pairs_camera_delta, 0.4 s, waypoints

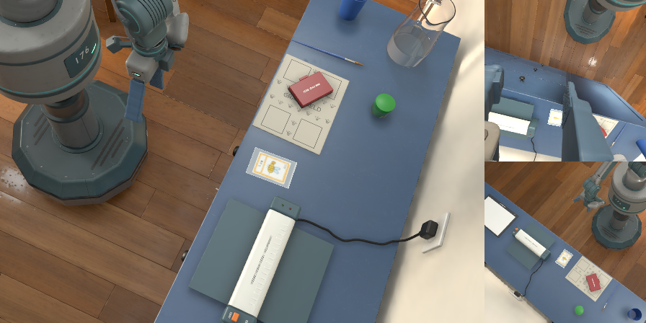R -190 -168 1059, -9 39 92, 38 -84 39, 90. Camera 1996, 12 -37 -92

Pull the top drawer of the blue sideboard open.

position x=+8 y=+123 z=+82 rotation rx=-10.4 ry=+7.7 rz=-8.8
